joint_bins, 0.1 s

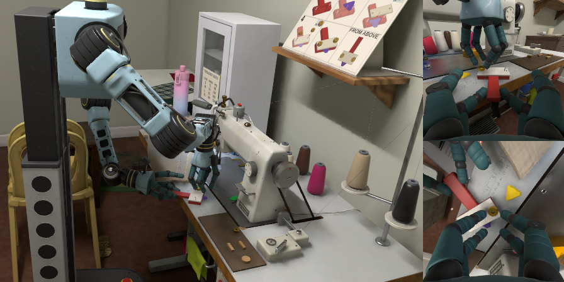R joints 45 21 -83 90 46 -81 28, 395 -48 38, 4 -4 -100, 74 67 1, 22, tips 19 -19 131, 19 19 131, -19 19 131, -19 -19 131. L joints -13 6 -64 65 -121 -58 -140, 302 -43 25, 95 -29 -8, -30 -96 0, 112, tips 19 70 129, 19 -59 132, -19 -18 131, -19 18 131. Torso joints 788. Base. Camera 178 -1288 738, 17 90 -39, 99 -15 8

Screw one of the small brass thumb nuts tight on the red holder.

135 127 120 127 134 135 87 50 128 128 128 128 128 128 128 128 128 128 128 128 128 128 128 128 128 128 128 255 128 128 128 128 128 128 128 128 128 128 128 128 128 128 128 128
